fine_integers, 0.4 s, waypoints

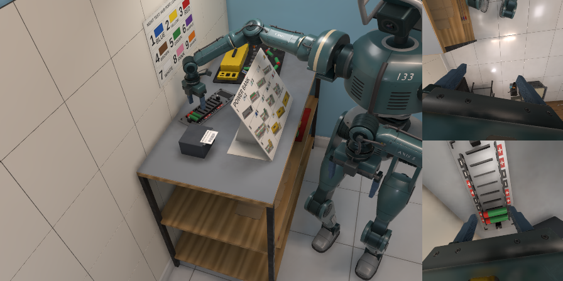R 247 -736 71, 0 -1 -100, 4 100 -1, 71. L 411 67 223, 0 0 -100, 0 100 0, 110. Base. Camera 1098 275 1044, -49 -55 -68, -66 74 -13
24714,-73564,7090,577,31390,-114,7096,41102,6719,22285,10,-31408,1,11000,0,0,0

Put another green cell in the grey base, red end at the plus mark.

20423,-74334,8855,2908,31244,-79,7096,41078,6713,22301,9,-31412,4,11000,-13,-9,-4
